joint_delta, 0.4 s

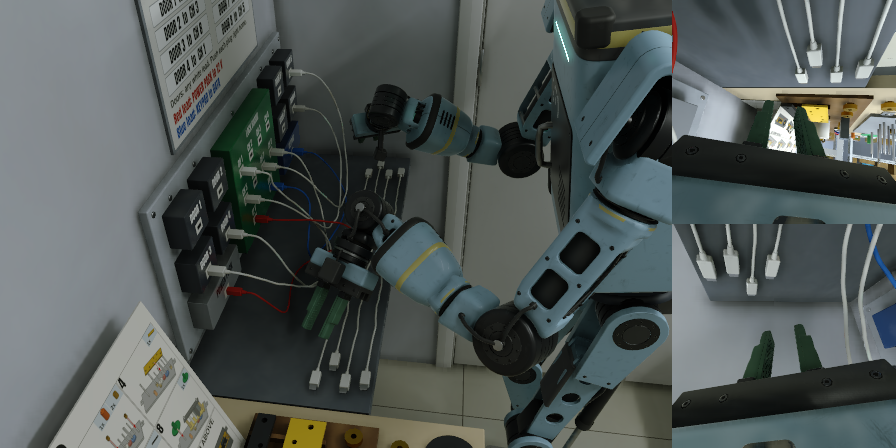R joints 21 4 -8 106 -37 -100 60, 453 -363 911, 30 -64 -71, 91 42 0, 27. L joints 30 13 -39 98 -25 -111 86, 458 252 884, 35 64 -68, -88 48 0, 27. Torso joints 516. Base. Camera 264 961 1630, 17 -79 -59, -98 -17 -5

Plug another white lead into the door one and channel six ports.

R510462507373447531624500 L499481559414498502570500 B500500500
